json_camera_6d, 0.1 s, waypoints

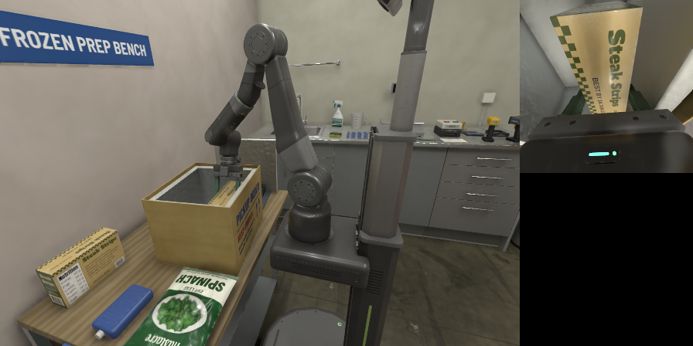R -130 87 955, -4 100 4, 97 5 -25, 73. Base. Camera 650, -5 -92 -38
{"arm": {"position": [-0.130, 0.087, 0.955], "rotation": [0.249, -0.031, 0.968, 0.967, 0.051, -0.248], "gripper": 0.073}, "base": [0.000, 0.000, 0.000]}

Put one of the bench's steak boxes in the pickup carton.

{"arm": {"position": [-0.127, 0.132, 0.973], "rotation": [0.256, -0.030, 0.966, 0.966, 0.053, -0.255], "gripper": 0.070}, "base": [0.000, 0.000, 0.000]}
